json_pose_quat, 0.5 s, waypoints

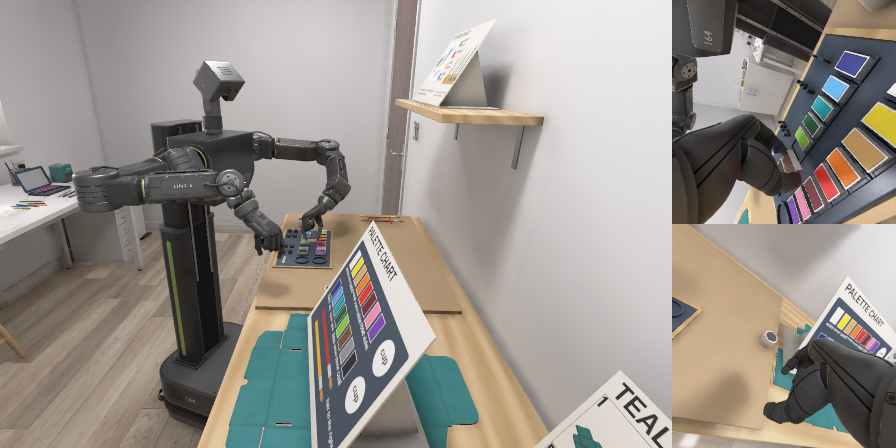R 461 -340 139, 0 0 -100, 100 2 0, 27, tips 12 12 105, 13 66 106, 5 37 62, -9 34 56, -18 33 50. L 435 -13 54, 21 -43 -88, 90 43 1, 16, tips 13 -19 104, 12 -56 105, 6 -38 52, -8 -36 47, -18 -35 43. Base. Camera 921 -1113 563, -32 88 -36, 94 35 3
{"right": {"position": [0.461, -0.340, 0.139], "rotation": [0.002, -0.700, -0.714, 0.000], "gripper": 0.027, "thumb": [0.012, 0.012, 0.105], "index": [0.013, 0.066, 0.106], "middle": [0.005, 0.037, 0.062], "ring": [-0.009, 0.034, 0.056], "little": [-0.018, 0.033, 0.050]}, "left": {"position": [0.435, -0.013, 0.054], "rotation": [0.213, 0.518, 0.818, -0.130], "gripper": 0.016, "thumb": [0.013, -0.019, 0.104], "index": [0.012, -0.056, 0.105], "middle": [0.006, -0.038, 0.052], "ring": [-0.008, -0.036, 0.047], "little": [-0.018, -0.035, 0.043]}, "base": [0.000, 0.000, 0.000]}

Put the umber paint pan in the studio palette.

{"right": {"gripper": 0.026, "index": [0.013, 0.066, 0.105], "little": [-0.017, 0.033, 0.048]}, "left": {"position": [0.414, -0.029, 0.045], "rotation": [0.205, 0.553, 0.795, -0.143], "gripper": 0.000, "thumb": [0.014, -0.034, 0.101], "index": [0.014, -0.042, 0.101], "middle": [0.006, -0.038, 0.053], "ring": [-0.008, -0.035, 0.048], "little": [-0.018, -0.034, 0.044]}, "base": [0.000, 0.000, 0.001]}
